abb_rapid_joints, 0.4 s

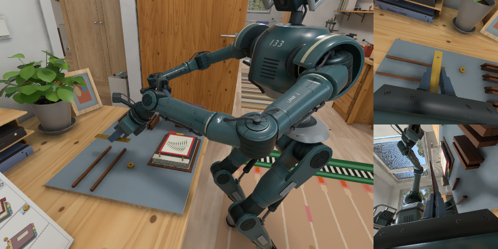R joints 50 52 -66 71 -24 88 -22, 438 -201 881, -27 96 -9, 13 -6 -99, 3. L joints 67 26 -73 80 -135 51 34, 661 69 866, 66 -30 -69, -41 -91 0, 21. Torso joints 336. Base. Camera 559 716 1255, -19 -85 -48, -98 21 3
T_ROB_R: MoveAbsJ [50.3,52.2,-66.0,70.9,-24.3,87.9,-21.6], vmax, fine, tool0;
T_ROB_R: g_MoveTo 3.1;
T_ROB_L: MoveAbsJ [67.3,26.3,-73.3,79.6,-134.6,51.2,33.5], vmax, fine, tool0;
T_ROB_L: g_MoveTo 21.0;
Set_torso [335.9];
Set_base [0.0,0.0,0.0];

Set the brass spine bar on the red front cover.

T_ROB_R: MoveAbsJ [50.2,52.2,-66.0,70.8,-24.3,87.9,-21.7], vmax, fine, tool0;
T_ROB_R: g_MoveTo 0.1;
T_ROB_L: MoveAbsJ [69.1,28.6,-73.6,82.2,-132.3,52.5,33.4], vmax, fine, tool0;
T_ROB_L: g_MoveTo 0.0;
Set_torso [336.9];
Set_base [-0.1,0.1,0.0];
